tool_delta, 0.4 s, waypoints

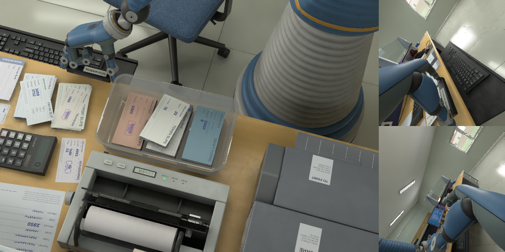R -46 1252 1607, -19 -8 -98, -98 -3 19, 154, tips 26 -17 196, 37 167 199, 7 168 200, -22 168 194. L -274 1537 1019, -12 93 -34, 96 2 -28, 104, tips 27 14 197, 26 -159 199, 11 -72 101, -19 -69 90. Camera 2350, 3 88 47, 100 -3 0

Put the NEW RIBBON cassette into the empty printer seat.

R500500500500500500500 L462511441498500500485t500490503i501510502m500500500r500500500
